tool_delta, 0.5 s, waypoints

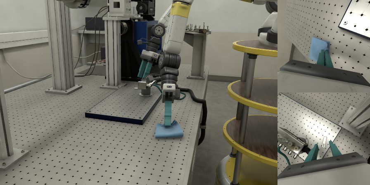R 24 322 1365, -31 93 -17, -47 0 88, 44. L 115 394 886, -6 82 -57, 7 57 82, 3. Camera 395, 0 29 96, 100 -1 0

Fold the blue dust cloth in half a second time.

R500500500500500499500 L500500493500500500523
